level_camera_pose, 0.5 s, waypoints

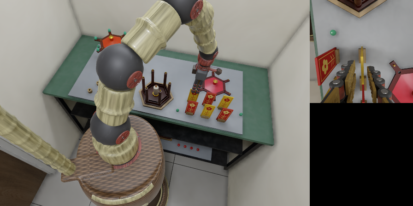R 249 875 658, 0 100 -1, 23 1 97, 22. Base. Camera 1039, 1 84 54, 100 -2 0
R562719415500600499523501597022 B500500500

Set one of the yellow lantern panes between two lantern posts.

R563724415500600499523501597013
